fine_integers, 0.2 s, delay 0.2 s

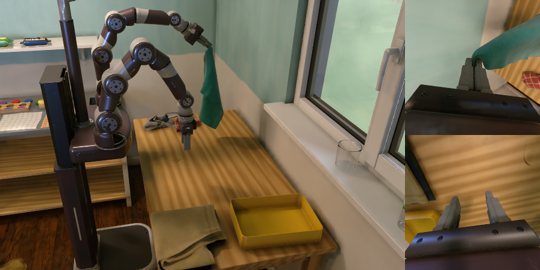R 386 -161 237, 0 1 -100, 1 100 1, 50. L 579 218 579, 79 4 -61, -62 4 -79, 6. Base. Camera 124 -1555 1074, 21 85 -49, 97 -23 1
38585,-16078,23677,85,31380,153,5044,57921,21846,57894,-16472,16779,-7611,621,0,0,0

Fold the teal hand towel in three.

38597,-16083,23670,85,31390,140,5044,57915,21822,57099,-16513,16788,-7635,753,6,8,0
